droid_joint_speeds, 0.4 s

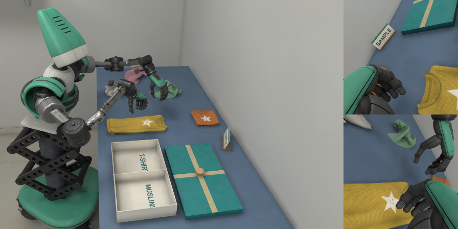R joints 95 50 -67 115 93 -69 0, 477 -53 151, -1 2 -100, 43 90 1, 37, tips 15 24 123, 21 75 124, 4 77 125, -13 77 121, -28 79 109. L joints 83 44 -54 103 68 -79 19, 585 117 143, 0 -2 -100, -85 53 -1, 36, tips 16 -24 123, 21 -74 125, 4 -77 125, -13 -77 122, -27 -79 110. Torso joints 160. Base. Camera 652 -1448 990, 1 85 -52, 100 3 7

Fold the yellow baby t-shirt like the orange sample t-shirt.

[-0.03, -0.36, -0.12, -0.53, -0.32, 0.11, 0.20, 0.55, -0.001, -0.001, 0.000, 0.000, -0.004, 0.001, 0.000, -0.002, 0.001, 0.000, 0.000, 0.000, 0.000, 0.000, 0.000, -0.09, -0.03, -0.06, 0.03, -0.24, 0.04, 0.37, 0.54, 0.000, 0.004, -0.001, 0.000, -0.001, -0.001, 0.000, 0.000, 0.000, 0.000, 0.000, 0.000, 0.000, 0.000, 0.000, 0.000, 0.000, 0.000, 0.000]
